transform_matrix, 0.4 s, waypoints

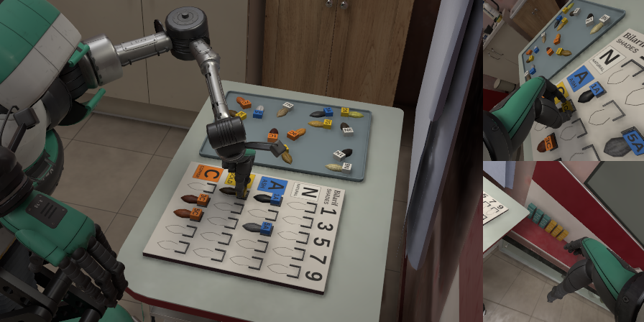R 420 -350 329, 0 0 -100, 100 0 0, 96, tips 15 -12 123, 21 106 124, 4 106 125, -13 107 122, -28 104 102. L 497 211 33, -1 -10 -99, 0 -99 10, 9, tips 15 -30 124, 15 -63 125, 6 -45 63, -10 -43 56, -22 -42 51. Base. Camera 752 -830 950, -19 76 -62, 97 26 2
right matrix: 0.000 1.000 -0.001 0.420 1.000 0.000 0.001 -0.350 0.001 -0.001 -1.000 0.329; gripper: 0.096; thumb: 0.015 -0.012 0.123; index: 0.021 0.106 0.124; middle: 0.004 0.106 0.125; ring: -0.013 0.107 0.122; little: -0.028 0.104 0.102
left matrix: 1.000 -0.004 -0.005 0.497 -0.005 -0.995 -0.103 0.211 -0.005 0.103 -0.995 0.033; gripper: 0.009; thumb: 0.015 -0.030 0.124; index: 0.015 -0.063 0.125; middle: 0.006 -0.045 0.063; ring: -0.010 -0.043 0.056; little: -0.022 -0.042 0.051
base: 0.000 0.000 0.000

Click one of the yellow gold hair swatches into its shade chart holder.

right matrix: 0.001 1.000 0.000 0.420 1.000 -0.001 0.001 -0.350 0.001 0.000 -1.000 0.329
left matrix: 1.000 -0.005 -0.004 0.497 -0.005 -1.000 0.007 0.212 -0.004 -0.007 -1.000 0.030; gripper: 0.000; thumb: 0.017 -0.052 0.116; index: 0.019 -0.041 0.117
